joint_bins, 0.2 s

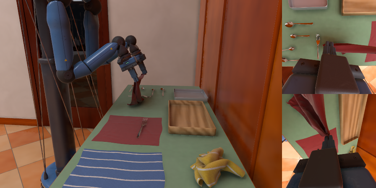R joints -34 -7 130 -13 -101 -62, 407 -54 208, 42 1 -91, 91 1 42, 2. L joints -7 -11 133 -3 -99 -5, 426 184 206, 41 0 -91, -18 -98 -8, 2. Torso joints 728. Base. Camera 597 -1183 468, -14 95 -29, 99 14 -1

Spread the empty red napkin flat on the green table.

130 139 129 122 127 123 6 134 133 135 129 129 122 4 128 128 128 128
